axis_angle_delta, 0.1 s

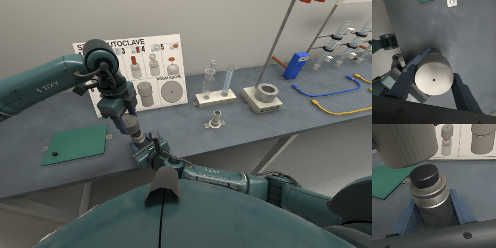R 437 130 30, 76 57 -30, 60 -80 0, 49. L 437 139 135, 0 1 -100, 95 -30 0, 58. Base. Head -7 49. Camera 107 -9 491, 65 -7 -76, -11 -99 0

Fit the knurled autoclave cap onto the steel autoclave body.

right position: 0.0 0.0 0.1; rotation: 0.76 -0.65 0.02 0.2; gripper: 3.9
left position: -0.1 -1.0 -0.5; rotation: -0.24 -0.31 0.92 0.9; gripper: 4.8
base: 0.0 0.0 0.0
